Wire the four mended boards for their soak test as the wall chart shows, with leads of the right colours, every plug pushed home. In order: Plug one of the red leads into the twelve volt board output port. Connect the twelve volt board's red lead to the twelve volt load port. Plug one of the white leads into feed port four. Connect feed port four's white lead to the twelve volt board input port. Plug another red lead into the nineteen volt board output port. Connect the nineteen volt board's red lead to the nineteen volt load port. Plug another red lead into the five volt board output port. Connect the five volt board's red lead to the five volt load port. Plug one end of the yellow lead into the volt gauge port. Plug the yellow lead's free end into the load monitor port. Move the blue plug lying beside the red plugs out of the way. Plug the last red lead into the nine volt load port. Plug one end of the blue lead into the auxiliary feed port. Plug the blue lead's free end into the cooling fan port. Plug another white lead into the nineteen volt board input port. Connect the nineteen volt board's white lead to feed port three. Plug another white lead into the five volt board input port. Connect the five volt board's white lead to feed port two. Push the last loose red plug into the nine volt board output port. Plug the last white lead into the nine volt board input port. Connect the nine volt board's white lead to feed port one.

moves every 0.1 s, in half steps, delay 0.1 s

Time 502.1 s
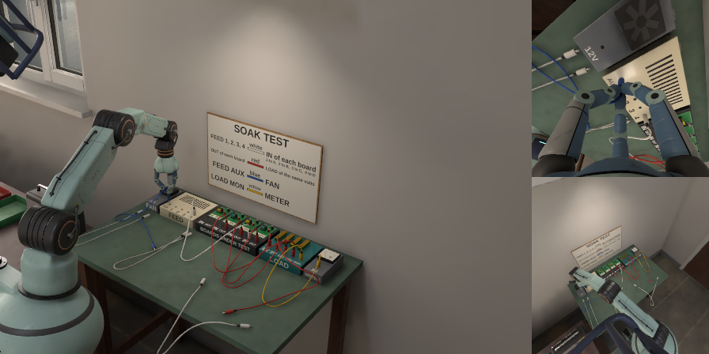C527 R412762723500600500600500492001t500493646i510505648m493504646e388667646

R501508497t500503499i484497492
R501506497t500501499
R500504500t500501498m502498499
Rm503496499
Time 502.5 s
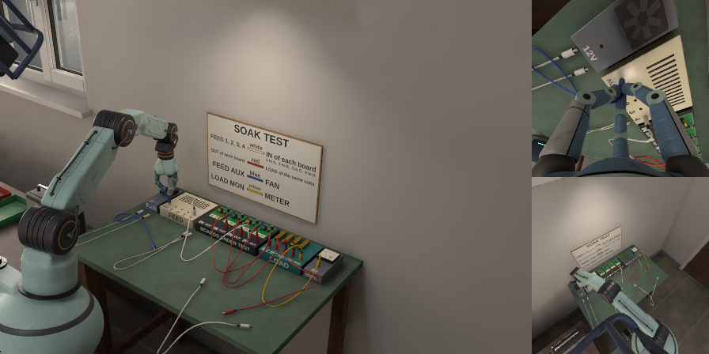C527 R412763723500600500600500492001t500494646i509505648m493504646e388667646

R502500499i484496491m505496498
R504500498t500503498m506496498
R504502500t500504498i483498491m507496497
R504502500t500506497i482499491
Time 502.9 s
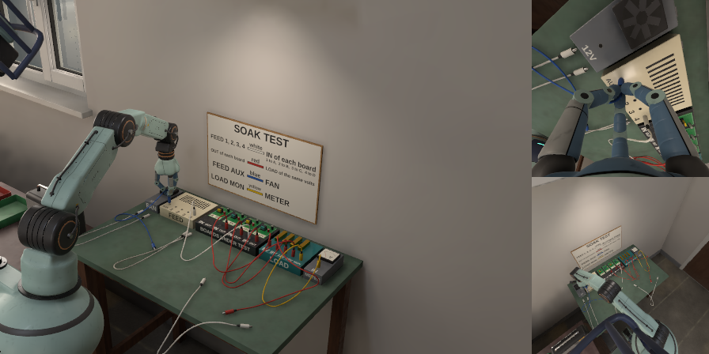C527 R413763723500600500600500492001t500492646i509504647m494503646e389667646

hold
hold
hold
R500504500
R499510498
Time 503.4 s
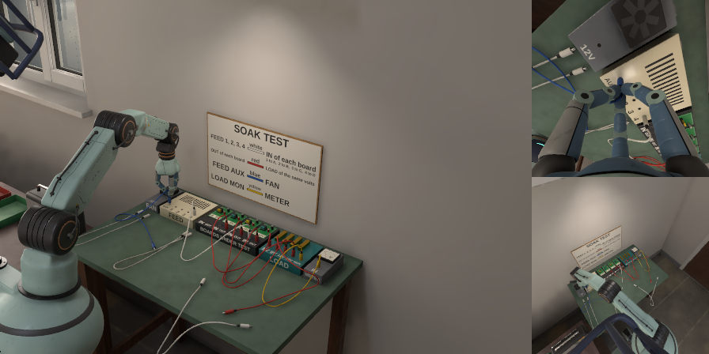C527 R413763723500600500600500492001t500493646i509505647m494503646e389668646

R499514498
R500514500
R500514500t500502500i494497497m502500498
R500514500i491496495
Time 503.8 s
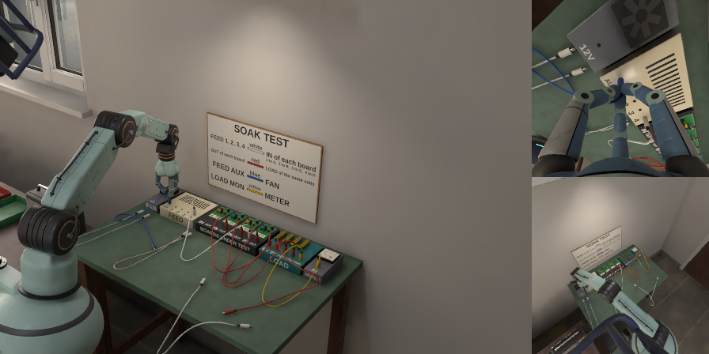C527 R413765722500600500600500492001t500493645i509505647m494503646e389668646

R500516500t500503501i488494493m503499497
R500518500t500503500i486492491m505498496
Rm506496496
R497518499i487490492m508494496
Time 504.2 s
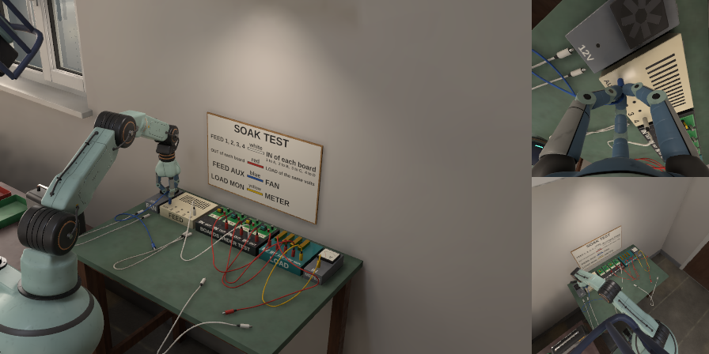C527 R413765723500600501600500492001t500495646i509507647m493505645e389668646

hold
R500518500
R501516502
R500516500
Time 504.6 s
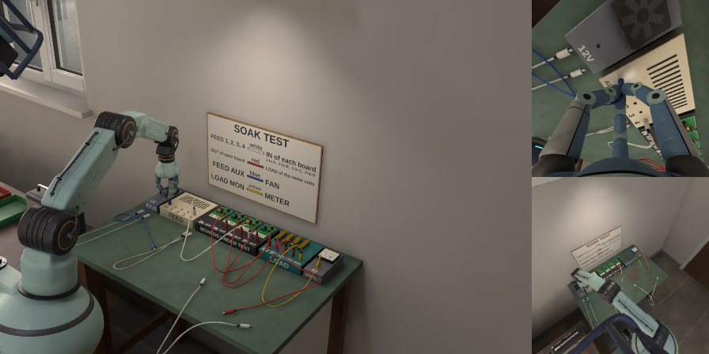C527 R413766722500600500600500492001t500493647i510505647m493503645e389669647

R500516500
hold
hold
R500504500
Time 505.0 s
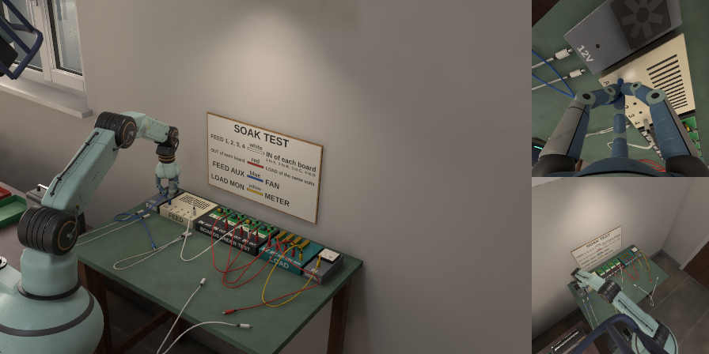C527 R413766722500600501600500492001t500492648i509504647m493502645e389669647

R500494500
R500494500
Rt500504497i494499498m502502501
Rt500506494i491499496m503503501
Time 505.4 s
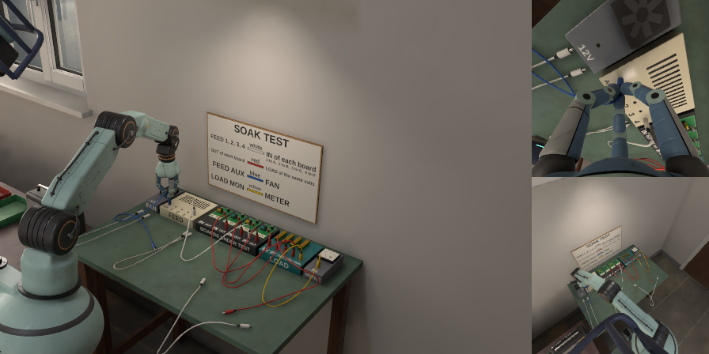C527 R413766722500600500600500492001t500491648i509504647m493502645e389668646

Rt500507493i487498494m502502500
Rt500493498i503504499m494504500
Rt500489501i507504500m493503500
Rt500487503i508503500m493503500
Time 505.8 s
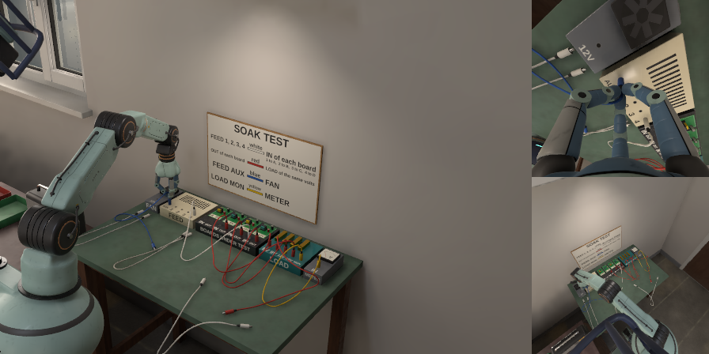C527 R413765722500600500600500492005t500490644i510507647m491505646e389668646

R500500500i509504501m493504501
Ri509505500
Ri509505500m498502500
Ri509506500m500501500
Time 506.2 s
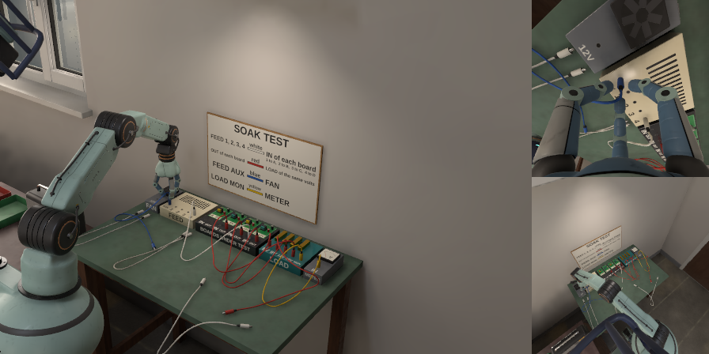C527 R413765722500600500600500492026t500480647i521512647m483509647e389668646

Ri510506501
Ri511506500
Ri511506500
Ri511506499
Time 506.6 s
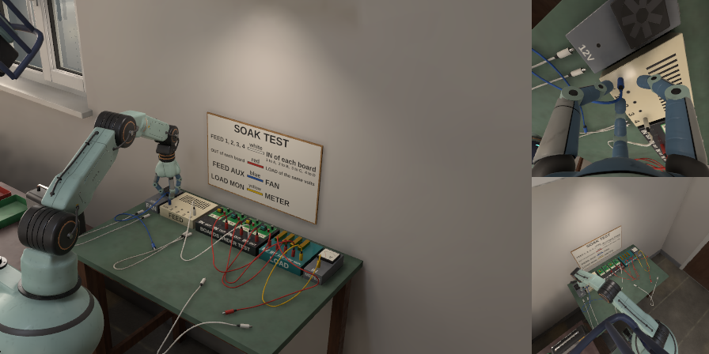C527 R413765722500600500600500492035t500479647i532519648m484509646e389668646

Ri511507499
Ri510506499
R501496502
R507472512
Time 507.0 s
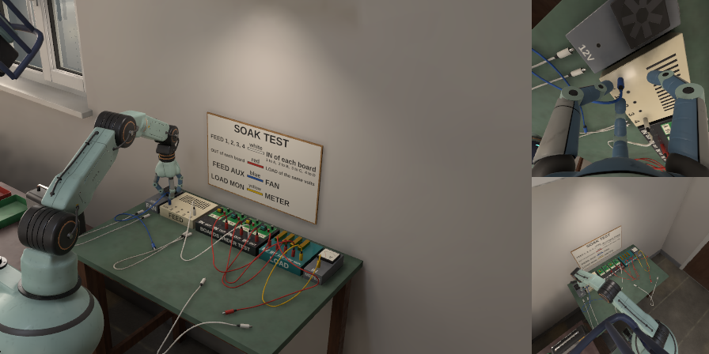C527 R413765722500600500600500492045t500479647i545526647m484509646e389668646

R517444523500498500500
R516432522500486500500
R510434513498470501500
R504446498498450501500
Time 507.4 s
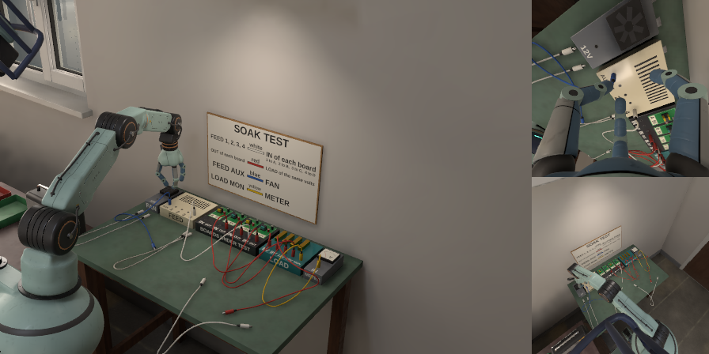C527 R416754726500600500600500499047t500479647i547527647m484509646e390669647

R498464481500436500500
R495478467500432500500
R492486460499432498500
R491496458499432498500
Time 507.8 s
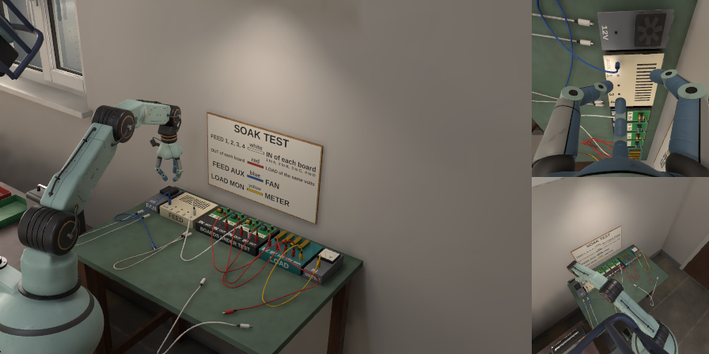C527 R416746722500600500589500546047t500479647i547527647m484509646e389662643

R491500458498432501500
R493500457498432501500
R493500457500430500500
R491500458500432500500
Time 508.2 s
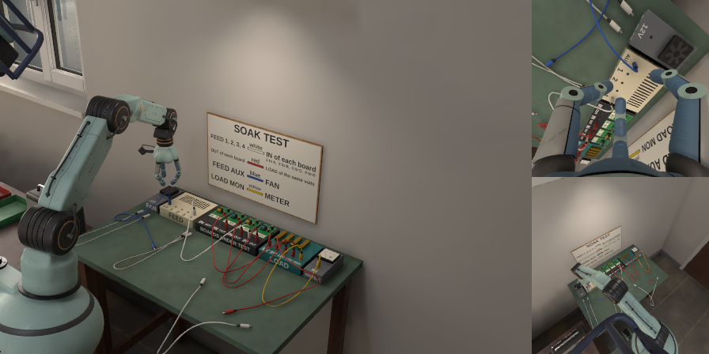C527 R414746712500600500554500584047t500479647i547527647m484509646e388653637

R491502458498432501500
R493502457498432501500
R493500457498430501500
R491500458500430500500
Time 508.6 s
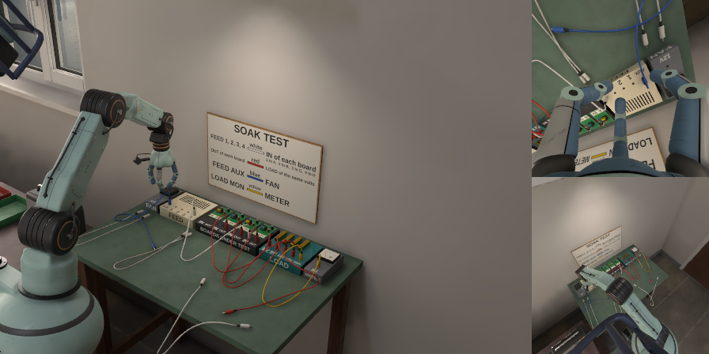C527 R412746703500600500505500600047t500479647i547527647m484509646e386646630

R490502456500430500500
R490502456499432498500
R491500458497432499500
R492500460498432501500
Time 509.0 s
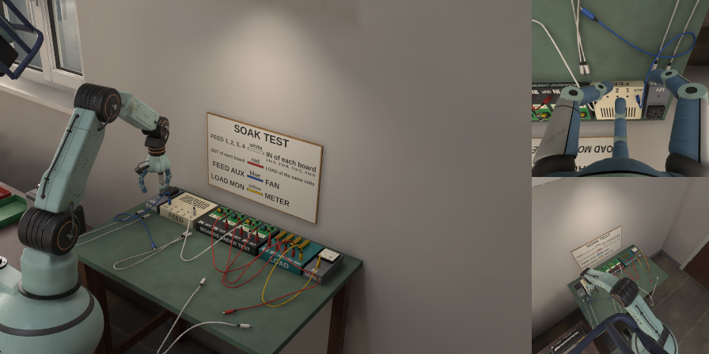C527 R409747693500600500453500589047t500479647i547527647m484509646e385639624

R493502457498432501500
R493502457500432500500
R491502458500432500500
R491506458500432500500
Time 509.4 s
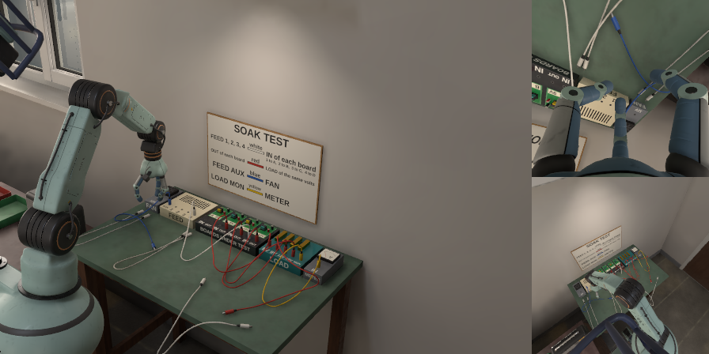C527 R408747684500600500416500554047t500479647i547527647m484509646e383635618

R491510458498430501500
R492516462497432499500
R494522466499430498500
R495530474500432500500
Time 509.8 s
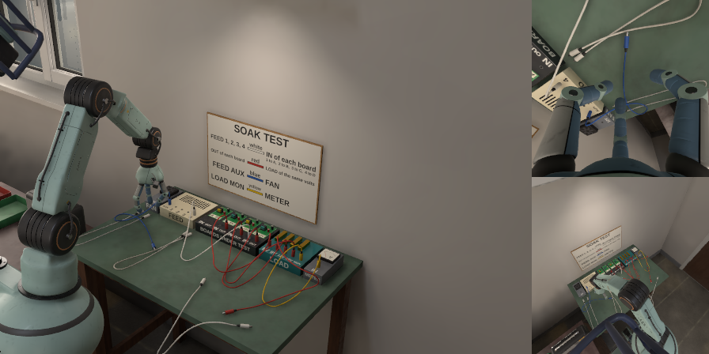C527 R406750675500600500400500504047t500479647i547527647m484509646e382631614

R496538480500430500500
R497540488500432500500
R498542494500432500500
R499544498500436500500
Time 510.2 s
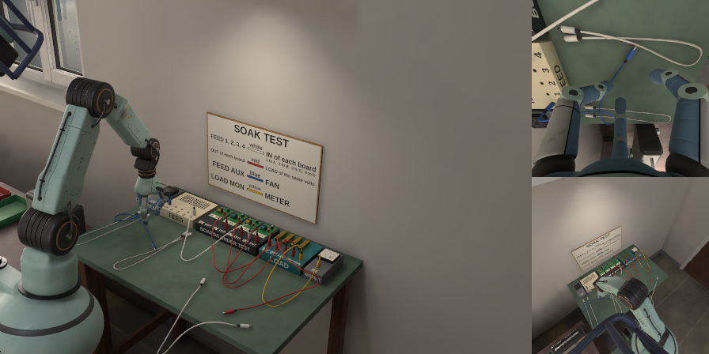C527 R405758671500600500412500452047t500479647i547527647m484509646e383632615

R499548498500440500500
R500556500500464500500
R500560500500488500500
R500538500
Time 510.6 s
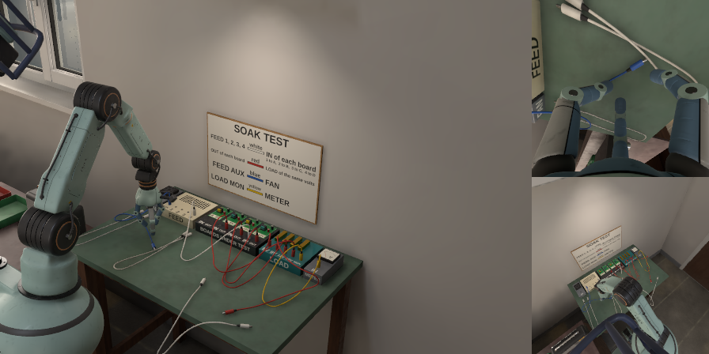C527 R405770671500600499434499425047t500479647i547527647m484509646e386637621

R500512500
hold
hold
R502518495502494499500
